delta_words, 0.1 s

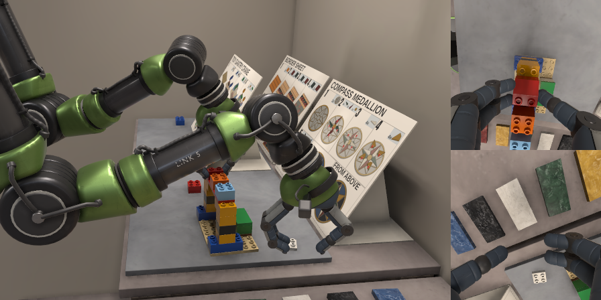R 140 407 638, 0 100 0, -99 0 16, 42, tips 0 -30 129, 12 29 130, -12 29 130. L -11 355 857, -4 100 -1, 97 4 23, 26, tips 0 22 144, 12 -22 146, -12 -22 147. Base. Camera 495, 1 34 94, 100 -3 0

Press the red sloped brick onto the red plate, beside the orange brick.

R right 1 down 6 away 44 ccw 2 close 1t500500499i500500500m500500500 L up 2 tipaway 0 open 3t500502500i500498500m500497500 B500500500
